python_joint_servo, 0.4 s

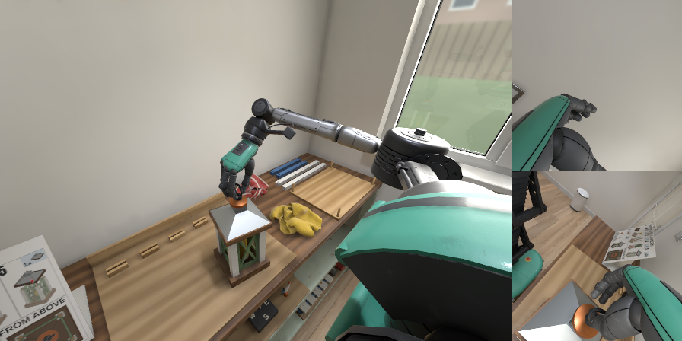R joints 83 74 -78 86 124 -87 -77, 430 -354 324, 0 -1 -100, 0 100 -1, 18, tips 13 40 123, 21 72 125, 4 73 125, -13 53 120, -22 42 51. L joints 32 45 21 109 95 -65 65, 465 295 644, 22 -97 2, -97 -22 -9, 96, tips 15 12 123, 21 -106 124, 4 -106 125, -13 -107 122, -28 -104 102. Torso joints 412. Base. Head -44 30. Camera 69 -63 656, 62 -60 -50, -69 -72 1
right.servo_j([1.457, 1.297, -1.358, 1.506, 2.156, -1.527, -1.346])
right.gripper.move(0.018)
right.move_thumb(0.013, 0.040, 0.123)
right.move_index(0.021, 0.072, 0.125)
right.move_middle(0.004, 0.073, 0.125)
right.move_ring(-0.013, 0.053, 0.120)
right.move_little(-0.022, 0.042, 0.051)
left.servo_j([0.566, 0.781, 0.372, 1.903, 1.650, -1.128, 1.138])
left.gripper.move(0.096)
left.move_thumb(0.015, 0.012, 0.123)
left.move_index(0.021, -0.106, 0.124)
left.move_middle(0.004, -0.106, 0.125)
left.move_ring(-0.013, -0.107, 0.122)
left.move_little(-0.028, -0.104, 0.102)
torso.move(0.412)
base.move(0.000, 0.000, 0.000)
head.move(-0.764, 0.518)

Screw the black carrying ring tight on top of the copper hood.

right.servo_j([1.436, 1.397, -1.348, 1.642, 2.112, -1.336, -1.087])
right.gripper.move(0.004)
right.move_thumb(0.014, 0.047, 0.121)
right.move_ring(-0.012, 0.051, 0.119)
right.move_little(-0.021, 0.042, 0.052)
left.servo_j([0.567, 0.781, 0.371, 1.902, 1.650, -1.127, 1.138])
head.move(-0.762, 0.519)
